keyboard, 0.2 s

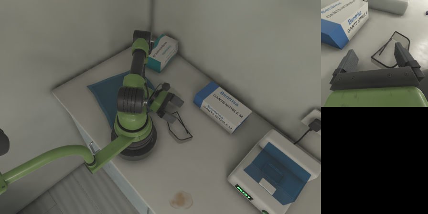R 116 763 491, 86 29 -41, -36 -21 -91, 94. Camera 809, 5 83 55, 100 -6 0

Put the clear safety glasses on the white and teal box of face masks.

> a5 w15
